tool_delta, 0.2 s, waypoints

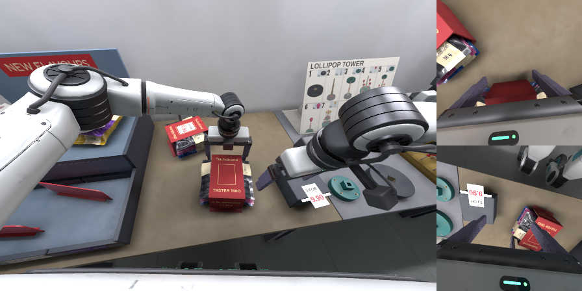R 179 367 190, -5 98 20, -97 0 -23, 128. L 33 483 349, 1 100 8, 100 0 -3, 128. Base. Camera 1281, 0 76 65, 100 0 0

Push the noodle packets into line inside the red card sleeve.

R500500500500500500501 L508500456
